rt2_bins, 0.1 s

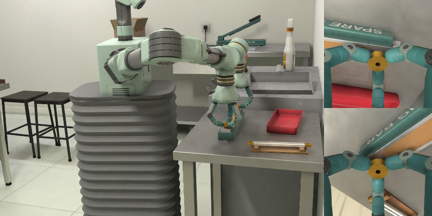R 427 -303 49, 0 0 -100, 99 17 0, 23, tips 0 -20 132, 17 9 132, -16 10 132. L 480 -67 48, 0 0 -100, -46 89 0, 22, tips 0 19 132, 17 -10 133, -17 -9 133. Base. Camera 377 -1649 483, -12 96 -26, 99 11 -5

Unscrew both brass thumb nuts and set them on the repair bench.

0 128 128 128 128 128 89 203 128 127 128 129 129 128 127 129 128 128 128 128 128 128 90 204 128 129 128 129 127 128 127 127 128 128 128 128
